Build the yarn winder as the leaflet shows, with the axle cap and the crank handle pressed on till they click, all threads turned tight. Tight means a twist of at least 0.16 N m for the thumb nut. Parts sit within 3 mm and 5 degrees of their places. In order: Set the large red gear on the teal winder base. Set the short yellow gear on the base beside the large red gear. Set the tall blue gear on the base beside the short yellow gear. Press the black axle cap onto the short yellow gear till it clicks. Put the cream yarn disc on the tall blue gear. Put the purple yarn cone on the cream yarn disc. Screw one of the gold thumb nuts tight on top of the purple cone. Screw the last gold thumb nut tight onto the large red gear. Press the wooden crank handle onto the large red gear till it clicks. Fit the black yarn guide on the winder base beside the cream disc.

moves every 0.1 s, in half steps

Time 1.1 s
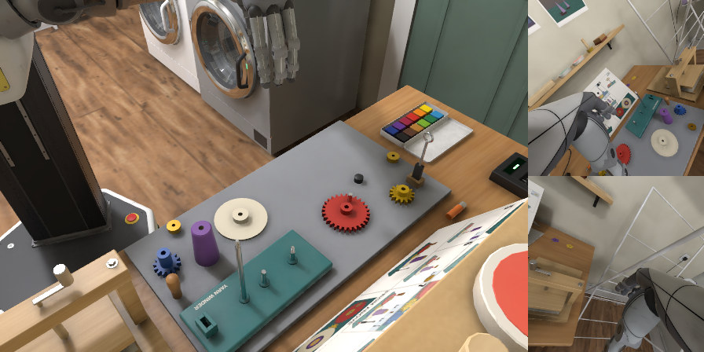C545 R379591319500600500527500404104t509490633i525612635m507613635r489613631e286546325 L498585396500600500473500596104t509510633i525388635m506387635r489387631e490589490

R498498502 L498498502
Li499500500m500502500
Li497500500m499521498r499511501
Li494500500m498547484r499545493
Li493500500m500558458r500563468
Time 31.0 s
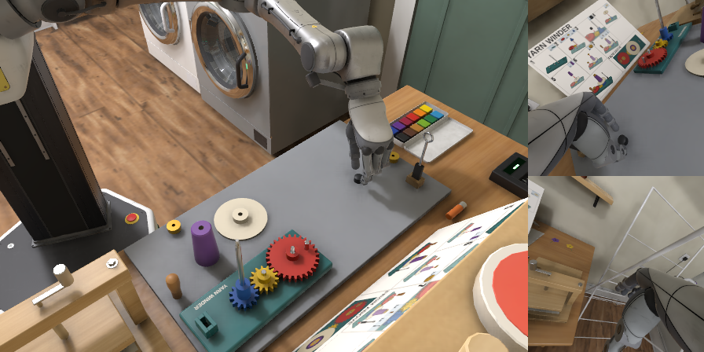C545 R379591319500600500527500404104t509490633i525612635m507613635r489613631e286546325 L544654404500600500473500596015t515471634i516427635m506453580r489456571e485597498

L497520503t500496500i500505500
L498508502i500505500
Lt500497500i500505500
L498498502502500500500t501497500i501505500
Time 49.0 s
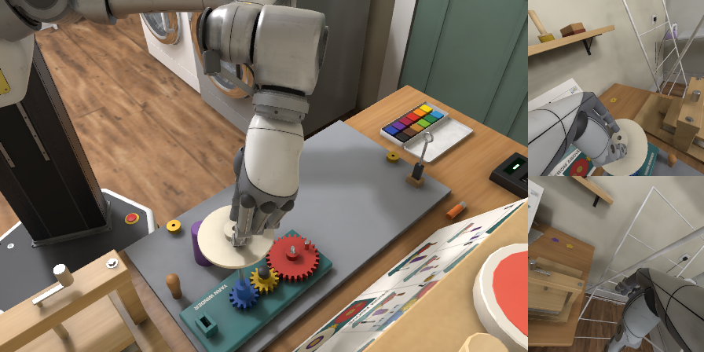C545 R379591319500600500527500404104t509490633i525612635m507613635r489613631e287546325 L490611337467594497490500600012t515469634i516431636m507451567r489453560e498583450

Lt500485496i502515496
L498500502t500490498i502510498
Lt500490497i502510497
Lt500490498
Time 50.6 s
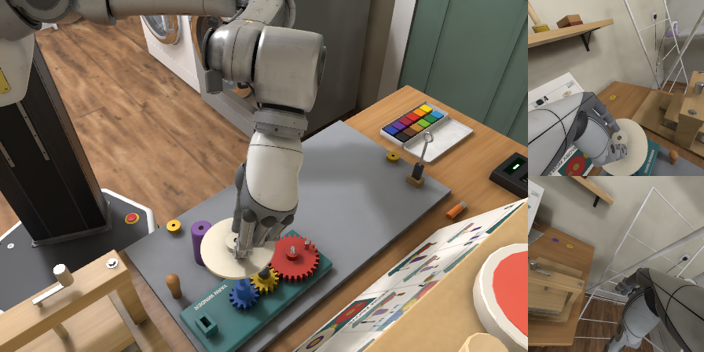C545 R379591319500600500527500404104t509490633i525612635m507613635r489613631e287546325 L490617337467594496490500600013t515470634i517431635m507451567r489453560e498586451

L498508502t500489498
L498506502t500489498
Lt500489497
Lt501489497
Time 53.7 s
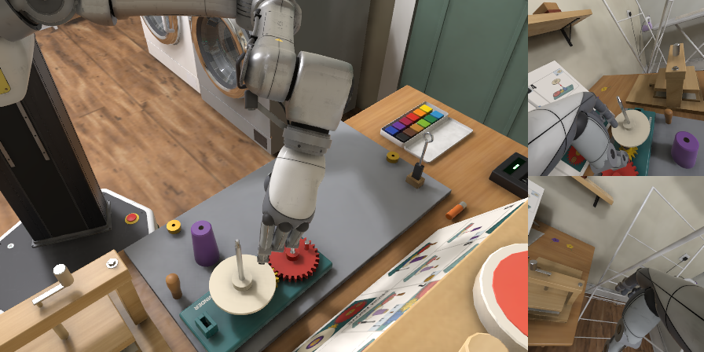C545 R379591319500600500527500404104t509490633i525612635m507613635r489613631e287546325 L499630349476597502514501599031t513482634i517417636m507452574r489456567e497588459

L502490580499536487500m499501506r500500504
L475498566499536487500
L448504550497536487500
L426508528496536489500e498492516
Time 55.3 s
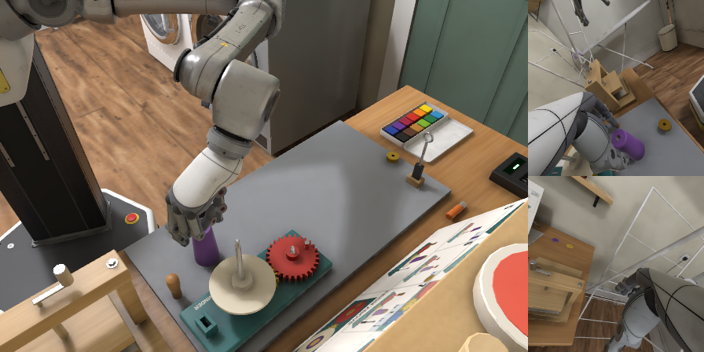C545 R379591319500600500527500404104t509490633i525612635m507613635r489613631e287546325 L472641360499600500570501571030t513481634i516417636m506453580r489456571e497590463

L500524502t501496500i500506500
L498508502t501497500i500506500
Lt501497500i500506500
Lt501496500i500506500
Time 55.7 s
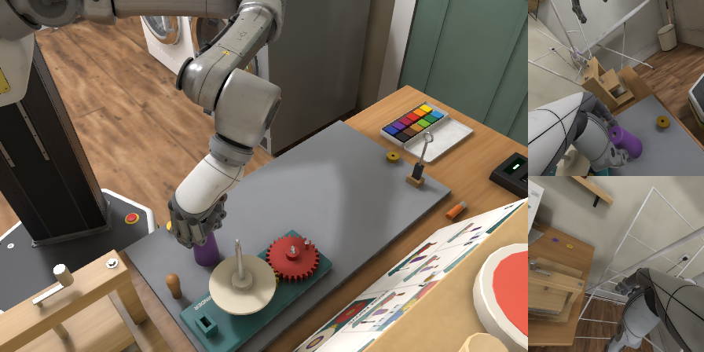C545 R379591319500600500527500404104t509490633i525612635m507613635r489613631e287546325 L472643360499600500570501571023t514477634i517423636m506453580r489456571e496592464

L498498502t501496500i500506500
Lt501496500i500506500
Lt501496500i500504500
Li500505499
Lt501490498i501513497m500500498r500500498
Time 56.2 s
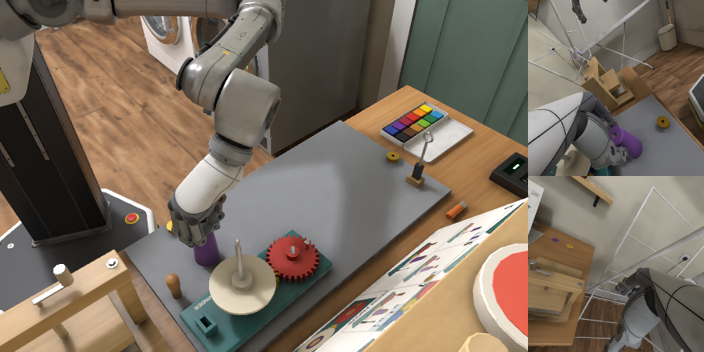C545 R379591319500600500527500404104t509490633i525612635m507613635r489613631e287546325 L472643360499600500570501571018t514474634i517427636m506453580r489456571e496592464

Lt501483495i502520493m501500496r500500497
Lt502480494i503521493r500500497
Lt502478494i504522493m500500497r500500497
Lt502477494i503520494m500500497r500500497
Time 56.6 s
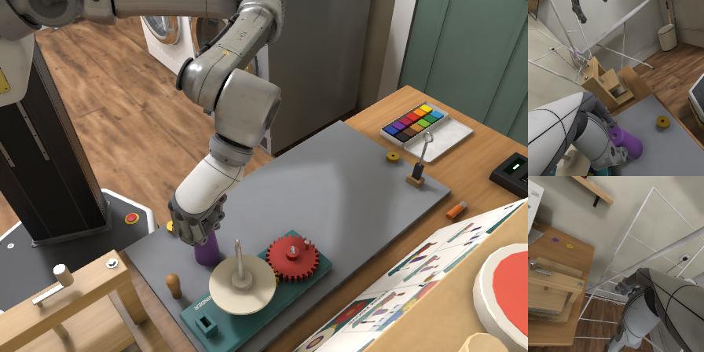C545 R379591319500600500527500404104t509490633i525612635m507613635r489613631e287546325 L472643360499600500570501571017t515474634i517430635m507453576r489456568e496592464

Lt502478495m500500497r500500497
Lt502478494m500500497r500500497
Lt502478494m500500497r500499497
L498494502t502479494m500500497r500499497
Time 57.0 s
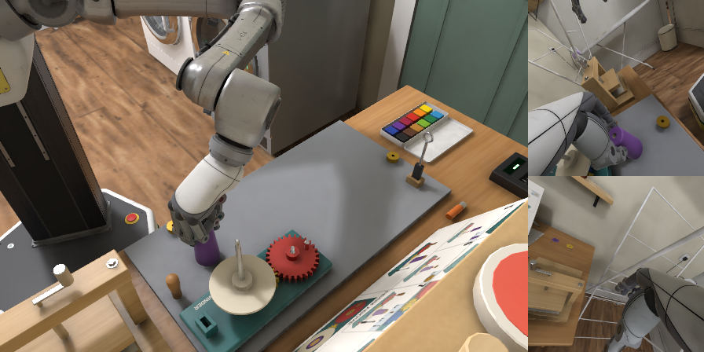C545 R379591319500600500527500404104t509490633i525612635m507613635r489613631e287546325 L472643360499600500570501571016t515473634i516429636m507453572r489456564e496592464

L498478502t502479494m500500497r500499497
L500458500t502479494m500499498
L502432498t501479494m500499498r500499498
L505410495t501479494m500499499r499498499
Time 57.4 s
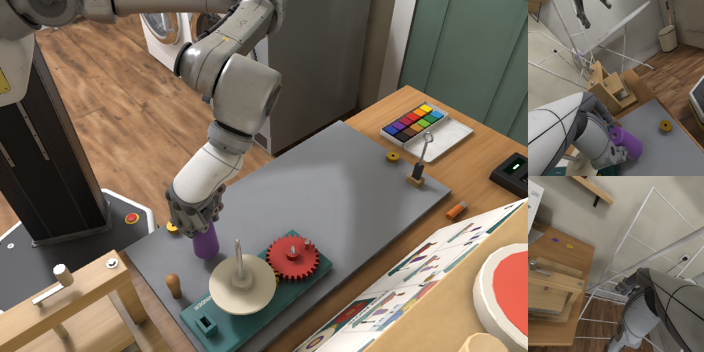C545 R379591319500600500527500404104t509490633i525612635m507613635r489613631e287546325 L472635360499600500570501571017t515473634i516429636m507452569r489455561e497588463

L507400485t501479494i504521493m500499499
L513402478t501479494
L521406470t501479494
L527410463t501479494
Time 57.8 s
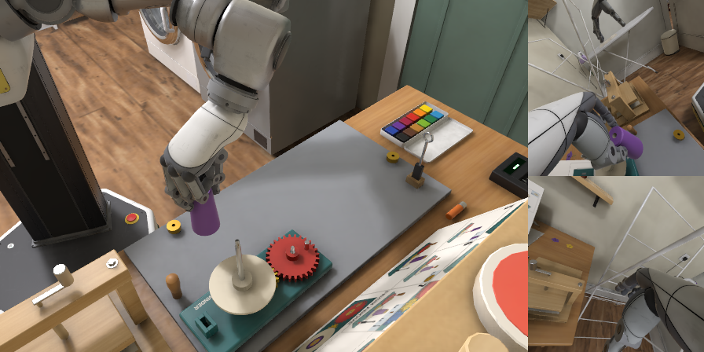C545 R379591319500600500527500404104t509490633i525612635m507613635r489613631e287546325 L475617356500600500570501571017t515473634i517429636m507451568r488453560e498581457

L531418454t501479494
L535426446t501479494
L541438437502500498500t501479494
L543454436t501479494
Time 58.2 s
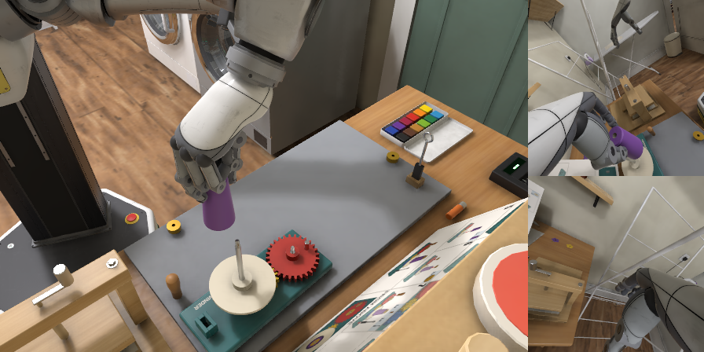C545 R379591319500600500527500404104t509490633i525612635m507613635r489613631e287546325 L484598344499600501570500571017t515473634i517429636m507451568r488453560e497581439

L529488455t501479494
L513516478t501479494
L505518495t501479494
Lt501479494
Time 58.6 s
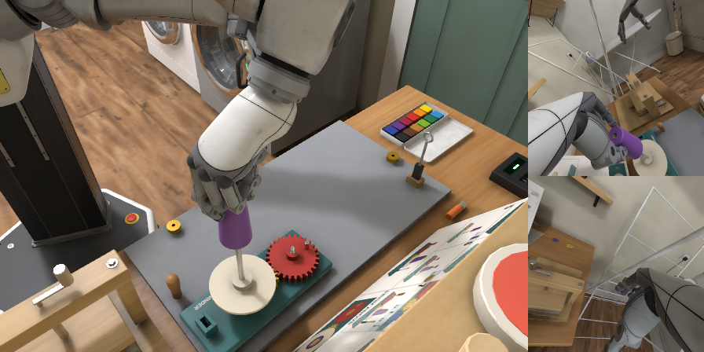C545 R379591319500600500527500404104t509490633i525612635m507613635r489613631e287546325 L489599337499600501570500571017t515473634i517429636m507451568r488453560e496582431

Lt501479494
Lt501479494
Lt501479494
L496500499498500498500t501479494i502521493
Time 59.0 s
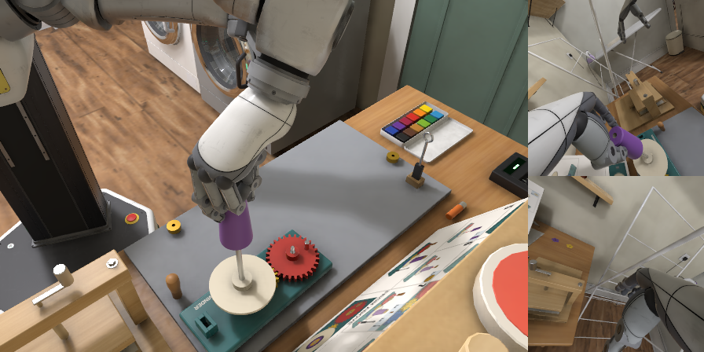C545 R379591319500600500527500404104t509490633i525612635m507613635r489613631e287546325 L489599337500600501570500571017t515473634i517429636m507451568r488453560e496582431

L496504499499500496500t501479494
L496506499t501479494
L496508499t501479494
L498510502t501479494
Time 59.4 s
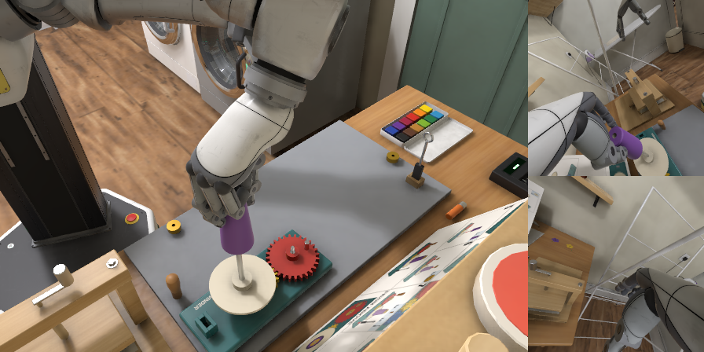C545 R379591319500600500527500404104t509490633i525612635m507613635r489613631e287546325 L489601336501600501570499571017t515473634i516429635m507451568r488453560e496583431

L498510502t501479494
L498508502t501479494
L498508502t501479494
L498508502t501479494
